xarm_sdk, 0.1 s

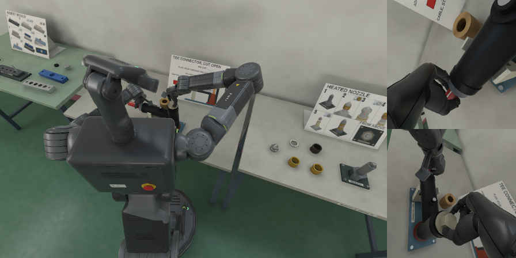R 451 -92 227, 0 -1 -100, 82 58 0, 18, tips 16 24 124, 15 70 125, 7 45 63, -10 42 56, -22 42 51. L 539 146 112, -1 46 -89, -91 36 20, 23, tips 15 -26 124, 20 -64 125, 4 -65 125, -13 -60 121, -27 -62 110. Base. Camera -331 -190 996, 61 -2 -79, 0 -100 3
right.set_servo_cartesian([450.8, -92.2, 226.5, -179.8, 0.2, 125.2])
right.set_gripper_position(162)
right.move_thumb(15.7, 24.1, 124.0)
right.move_index(15.0, 69.8, 125.3)
right.move_middle(6.8, 45.0, 62.9)
right.move_ring(-10.1, 42.3, 56.0)
right.move_little(-21.8, 41.8, 50.9)
left.set_servo_cartesian([539.1, 145.9, 112.3, 167.6, 24.4, -116.6])
left.set_gripper_position(206)
left.move_thumb(15.1, -26.4, 124.3)
left.move_index(20.1, -64.2, 125.3)
left.move_middle(4.3, -65.3, 124.6)
left.move_ring(-12.6, -60.5, 121.2)
left.move_little(-27.1, -62.1, 109.5)
base.move(0.0, 0.0, 0.0)

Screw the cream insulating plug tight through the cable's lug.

right.set_servo_cartesian([451.2, -92.9, 226.5, -180.0, 0.2, 103.7])
right.set_gripper_position(28)
right.move_thumb(18.9, 54.3, 113.1)
right.move_index(19.5, 39.0, 113.5)
right.move_middle(6.8, 44.3, 62.5)
right.move_ring(-10.6, 41.8, 56.6)
right.move_little(-21.3, 41.4, 51.1)
left.set_servo_cartesian([538.7, 145.4, 113.0, 167.6, 24.2, -116.6])
left.set_gripper_position(76)
left.move_thumb(17.0, -53.6, 114.3)
left.move_index(20.1, -44.8, 118.0)
left.move_middle(4.6, -59.9, 122.7)
left.move_ring(-12.2, -58.9, 120.9)
